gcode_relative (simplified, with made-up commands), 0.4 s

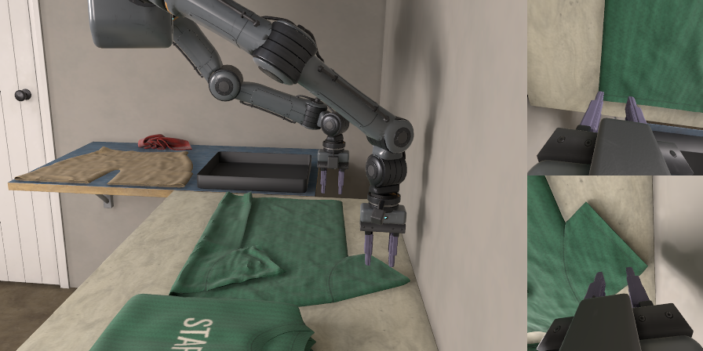R 527 -367 47, 0 0 -100, 95 -30 0, 40. L 559 136 52, -1 0 -100, -95 30 1, 41. Base. Camera 106 -1392 546, 15 95 -27, 99 -15 0

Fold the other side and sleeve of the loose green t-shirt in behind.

T1 G91 G1 X0.4 Y-0.7 Z-7.7
T2 G91 G1 X3.6 Y-1.2 Z-12.7
